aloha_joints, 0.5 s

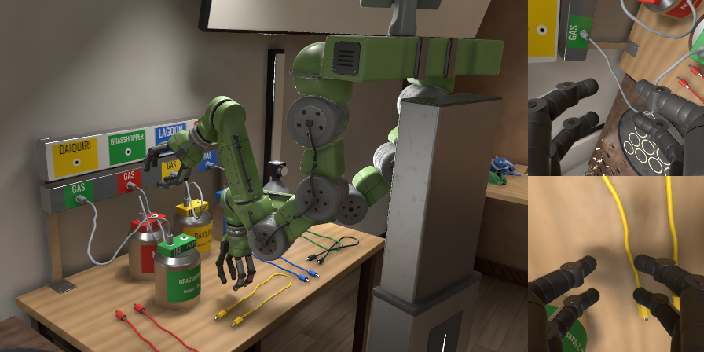R joints -53 20 13 65 42 -120 -90, 376 197 67, 0 1 -100, -100 -8 0, 34, tips 18 -25 147, 18 25 147, -18 25 147, -18 -25 147. L joints 27 -7 37 131 118 148 127, 448 396 406, 65 37 -66, -52 -41 -75, 33, tips 18 25 146, 18 -24 146, -18 -25 146, -18 25 146. Torso joints 784. Base. Camera -652 964 767, 73 -62 -28, -63 -77 4
[0.468, -0.127, 0.653, 2.290, 2.059, 2.577, 2.208, 0.26, 0.018, 0.025, 0.146, 0.018, -0.024, 0.146, -0.018, -0.025, 0.146, -0.018, 0.025, 0.146, -0.922, 0.352, 0.224, 1.140, 0.728, -2.102, -1.578, 0.27, 0.018, -0.025, 0.147, 0.018, 0.025, 0.147, -0.018, 0.025, 0.147, -0.018, -0.025, 0.147, 0.784, 0.000, 0.000, 0.000]

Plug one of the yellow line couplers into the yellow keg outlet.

[0.468, -0.116, 0.643, 2.283, 2.064, 2.570, 2.214, 0.26, 0.018, 0.024, 0.146, 0.018, -0.024, 0.146, -0.018, -0.024, 0.146, -0.018, 0.025, 0.146, -0.919, 0.363, 0.218, 1.128, 0.724, -2.095, -1.585, 0.27, 0.018, -0.025, 0.146, 0.018, 0.025, 0.146, -0.018, 0.025, 0.147, -0.018, -0.025, 0.147, 0.784, -0.035, -0.036, 0.218]
